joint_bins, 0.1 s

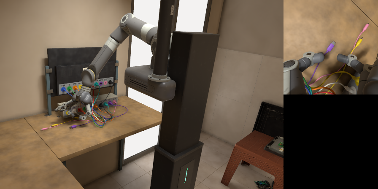R joints 15 74 34 99 -36 23 -16, 530 223 59, -9 39 -92, 81 57 16, 31, tips 0 -28 158, 30 125 157, 0 26 160, -30 123 158. Torso joints 975. Base. Camera -623 775 675, 69 -65 -33, -66 -74 8

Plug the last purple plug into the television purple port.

124 132 126 125 128 125 130 52 128 128 128 128 128 128 128 128 128 128 128 128 128 128 128 128
